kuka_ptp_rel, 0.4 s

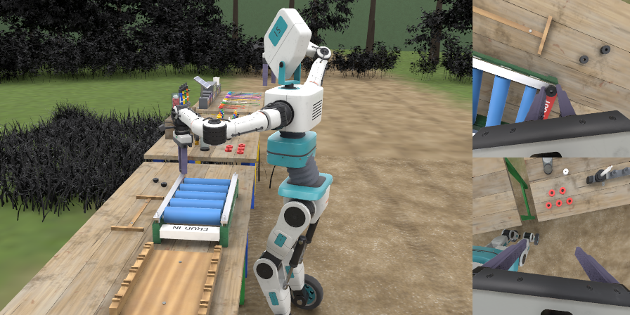R joints 9 130 19 96 -45 108 -162, 309 -403 427, 0 0 -100, 0 -100 0, 128. L joints 79 67 -76 107 87 -95 87, 431 346 116, -1 0 -100, 74 -67 -1, 27. Torso joints 368. Base. Camera -497 1870 721, 39 -87 -29, -91 -41 1

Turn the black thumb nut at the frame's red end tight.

L: PTP_REL {A1 -1.13, A2 0.33, A3 1.33, A4 0.22, A5 -0.16, A6 0.09, A7 -43.72}
L: GRIP(0.0)
